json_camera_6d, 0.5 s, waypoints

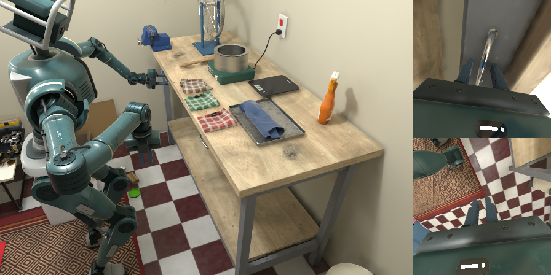R -211 86 1081, 1 79 61, 99 -11 13, 16. L -246 -359 1898, 92 -5 39, 19 -82 -54, 40. Base. Camera 1647, -1 -79 -61
{"right": {"position": [-0.211, 0.086, 1.081], "rotation": [-0.168, -0.600, 0.783, 0.986, -0.110, 0.127], "gripper": 0.016}, "left": {"position": [-0.246, -0.359, 1.898], "rotation": [-0.345, -0.568, 0.748, 0.186, -0.822, -0.538], "gripper": 0.040}, "base": [0.000, 0.000, 0.000]}

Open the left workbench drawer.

{"right": {"position": [-0.210, 0.086, 1.081], "rotation": [-0.168, -0.599, 0.783, 0.986, -0.110, 0.127], "gripper": 0.016}, "left": {"position": [-0.246, -0.359, 1.898], "rotation": [-0.345, -0.568, 0.747, 0.188, -0.822, -0.538], "gripper": 0.000}, "base": [0.000, 0.000, 0.000]}
